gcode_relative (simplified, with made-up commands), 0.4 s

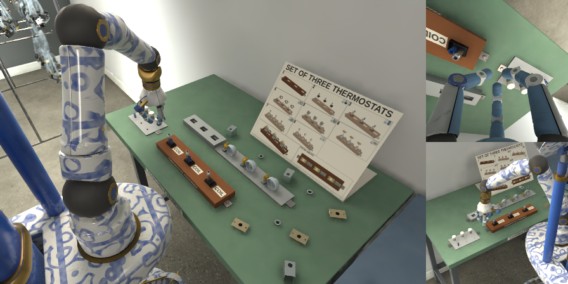R 316 374 944, -2 10 -99, -18 98 11, 21, tips 0 -18 146, 16 9 147, -16 10 146. Base. Camera 124 -490 1559, 34 68 -65, 89 -46 -2

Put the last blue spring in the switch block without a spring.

G91 G1 X-23.1 Y91.6 Z-15.2 A-2.8 B-0.2 C0.0 S21.1
